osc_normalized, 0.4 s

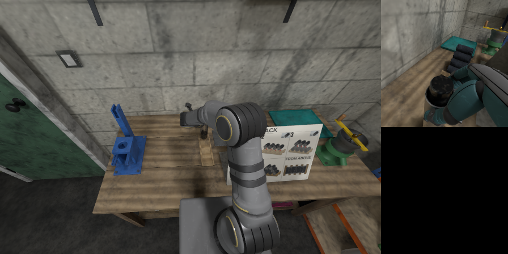R 559 43 162, 57 2 -82, 3 -100 0, 38, tips 15 10 105, 18 60 105, 3 61 106. Base. Head -3 50. Camera 17 155 761, 64 -3 -77, -5 -100 0

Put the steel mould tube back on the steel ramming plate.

[0.000, -0.017, 0.124, 0.000, 0.000, 0.000, 0.44, 0.000, 0.000, 0.000, 0.000, 0.000, 0.000, 0.000, 0.000, 0.000, 0.000, 0.000, 0.000, 0.000, 0.000]
